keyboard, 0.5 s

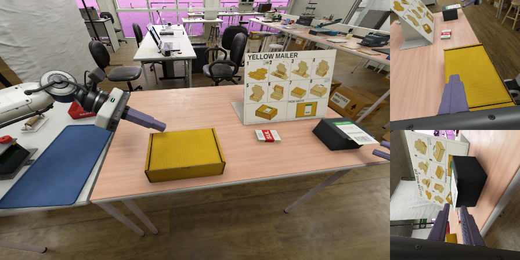R 603 358 282, -61 15 78, -1 98 -20, 24. L -109 310 335, 81 58 8, 10 0 -100, 0. Base. Head 0 44. Camera 1240, 0 70 72, 100 0 0

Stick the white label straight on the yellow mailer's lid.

R> a6 r1 w29 x12
